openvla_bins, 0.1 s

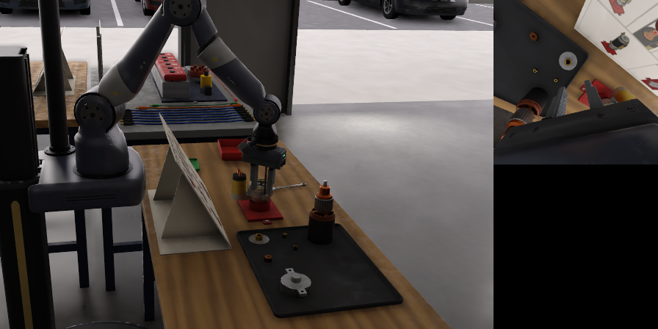R 41 63 1583, -6 93 37, -91 -21 37, 36. Base. Camera 783, 4 -93 -36

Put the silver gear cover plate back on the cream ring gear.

127 145 127 128 128 128 84 128 128 128
